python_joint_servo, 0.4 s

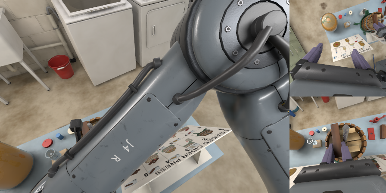R joints 131 -8 -112 114 -70 -9 31, 449 61 249, 65 0 -76, 0 -100 0, 25. L joints 168 6 135 78 77 74 3, 434 442 563, 18 -11 -98, -48 -88 1, 94. Torso joints 640. Base. Head -29 53. Camera 225 -36 705, 53 -29 -80, -48 -88 0
right.servo_j([2.278, -0.146, -1.951, 1.996, -1.223, -0.156, 0.543])
right.gripper.move(0.025)
left.servo_j([2.938, 0.112, 2.354, 1.365, 1.341, 1.285, 0.054])
left.gripper.move(0.094)
torso.move(0.640)
base.move(0.000, 0.000, 0.000)
head.move(-0.499, 0.925)

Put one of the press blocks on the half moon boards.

right.servo_j([2.272, -0.153, -1.956, 1.995, -1.227, -0.161, 0.555])
right.gripper.move(0.040)
head.move(-0.497, 0.925)
